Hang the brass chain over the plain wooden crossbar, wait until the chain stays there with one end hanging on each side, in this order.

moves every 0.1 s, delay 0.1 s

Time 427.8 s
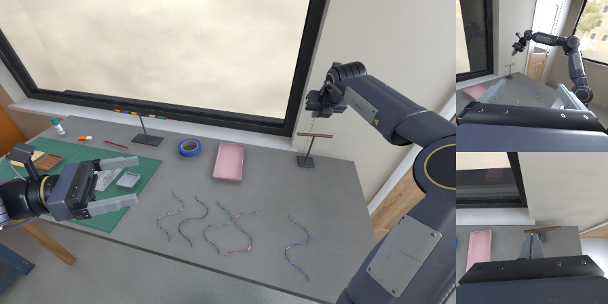C542 R579595408511579560598500482003e580550295 L455578320595507531532489406110e421538235

hold
hold
hold
hold
hold
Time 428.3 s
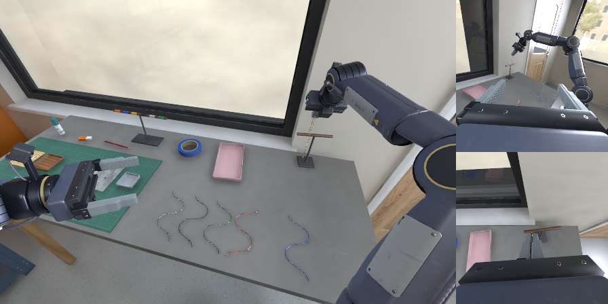C542 R579595408511579560598500482003e580550295 L455578320595507531532489406110e421538235

hold
hold
hold
hold
hold
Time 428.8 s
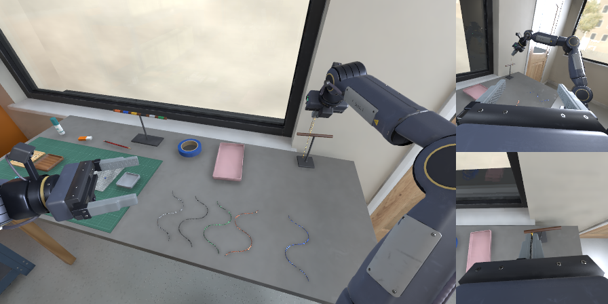C542 R579595408511579560598500482003e580550295 L455578320595507531532489406110e421538235

hold
hold
hold
hold
hold
